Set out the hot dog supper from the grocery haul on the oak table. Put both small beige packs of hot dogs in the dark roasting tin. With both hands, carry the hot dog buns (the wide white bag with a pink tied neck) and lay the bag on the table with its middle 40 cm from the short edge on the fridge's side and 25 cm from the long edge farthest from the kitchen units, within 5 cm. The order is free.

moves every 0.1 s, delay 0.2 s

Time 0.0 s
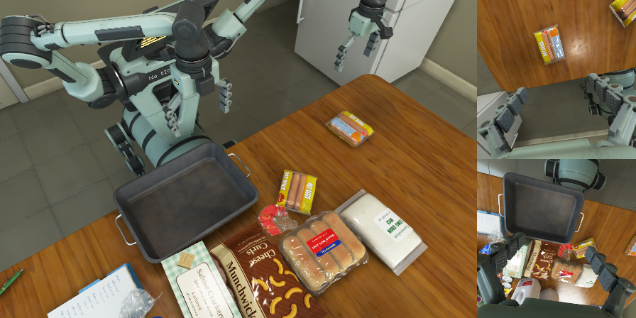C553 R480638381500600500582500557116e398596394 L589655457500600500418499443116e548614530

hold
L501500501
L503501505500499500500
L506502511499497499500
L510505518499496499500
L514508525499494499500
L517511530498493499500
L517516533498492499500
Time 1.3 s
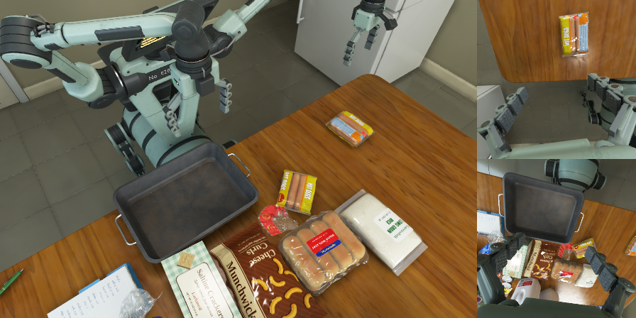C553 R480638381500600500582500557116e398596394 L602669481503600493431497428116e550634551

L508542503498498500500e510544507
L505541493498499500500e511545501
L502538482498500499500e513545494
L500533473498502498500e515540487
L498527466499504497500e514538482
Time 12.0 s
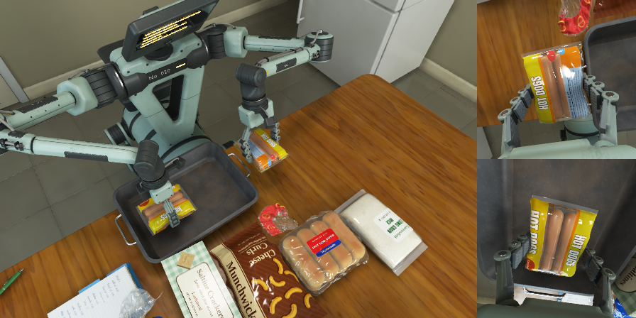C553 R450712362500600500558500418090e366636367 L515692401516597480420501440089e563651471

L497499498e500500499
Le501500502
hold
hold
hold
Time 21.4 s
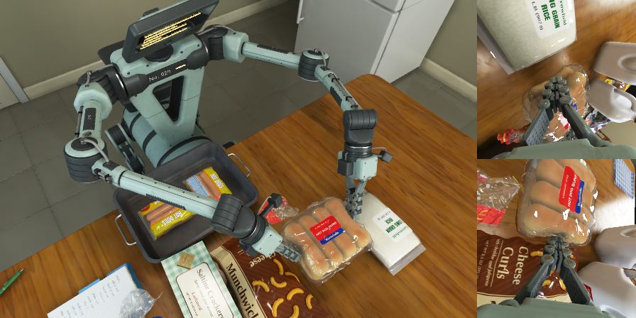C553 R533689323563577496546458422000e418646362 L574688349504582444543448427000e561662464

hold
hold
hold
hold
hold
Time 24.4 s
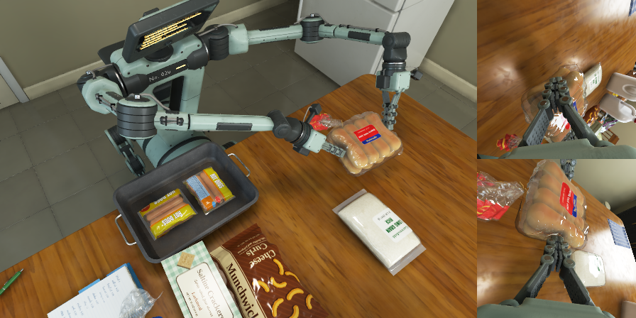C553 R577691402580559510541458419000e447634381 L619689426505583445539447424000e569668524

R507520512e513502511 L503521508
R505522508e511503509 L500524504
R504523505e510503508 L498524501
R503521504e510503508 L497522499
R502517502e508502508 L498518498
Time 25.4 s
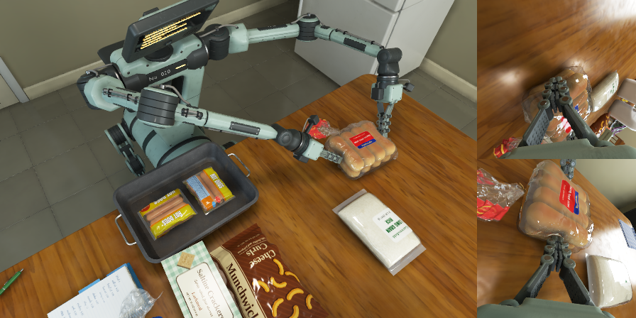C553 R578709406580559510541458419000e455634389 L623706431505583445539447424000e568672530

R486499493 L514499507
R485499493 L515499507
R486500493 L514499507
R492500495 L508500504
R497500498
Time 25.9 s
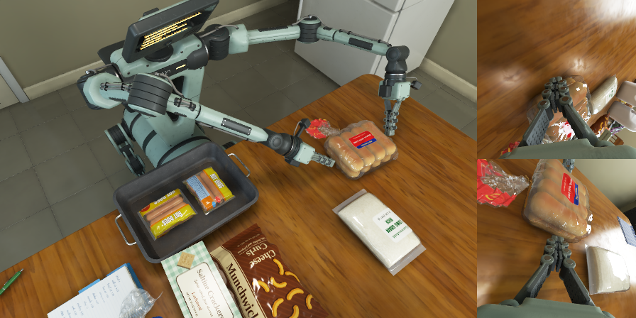C553 R571708403581558511541458419000e451626391 L630706435504583444538447424000e568672528

hold
hold
hold
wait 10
R497490501500500500540 L498490502500500500540
R494479502500500500540 L495478503500500500540
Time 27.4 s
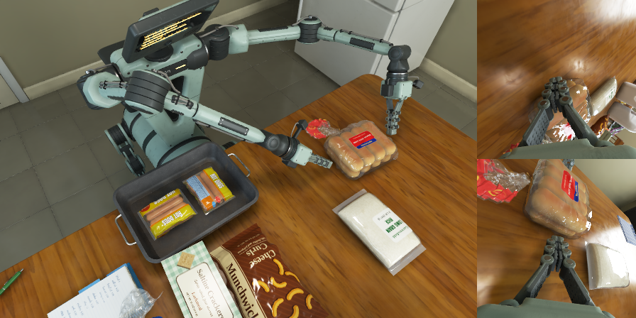C553 R570708402581558510541458419000e451625391 L631706435505583444538447424000e568672527

R490468503500500500540 L491467504500500500540
R486463503500500500540 L487463506500500500540
R481462504500500500540e484494491 L482462508500500500540e497489510
R476464506500500500540e471481494 L478464510500500500540
R473469506500499500540e470478498 L475470511500500500540
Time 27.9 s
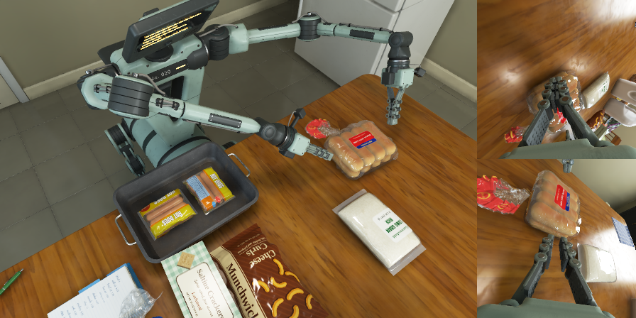C553 R565693403581558510541458419027e438621384 L626691437505583444538447424000e568668531

R473474507500499500540e472480500 L475475511500501500540
R479483506501500500540e478488499 L480482509500501501540
R486488503500500500539 L486487506500500501540
R493495502 L493494503500500500540
R498499501 L498499501500500500540
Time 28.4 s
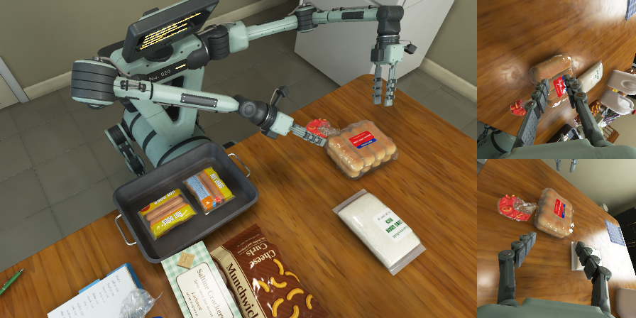C553 R551679407581558510541457419104e425611384 L613676443505583444538447424054e565665537

L501501500500500501540
L501500499500500501534
L500500500
hold
hold
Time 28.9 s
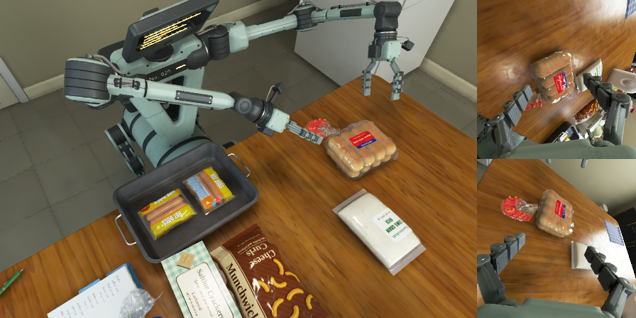C553 R551678407581558510541457419116e424611384 L613676444505583444539447424116e565665538

hold
hold
hold
hold
hold
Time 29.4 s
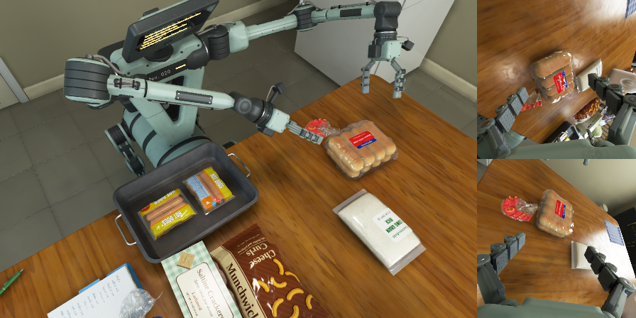C553 R551678407581558510541457419116e424611384 L613676444505583444539447424116e565665538

hold
hold
hold
hold
hold
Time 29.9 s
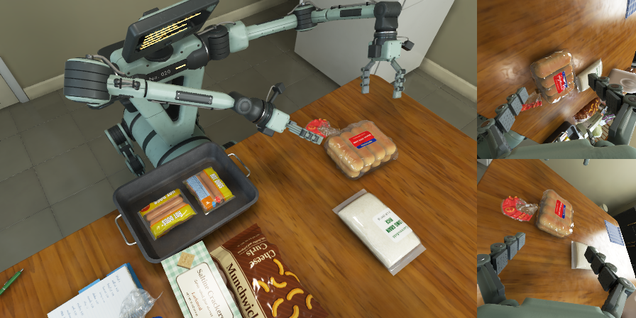C553 R551678407581558510541457419116e424611384 L613676444505583444539447424116e565665538

done
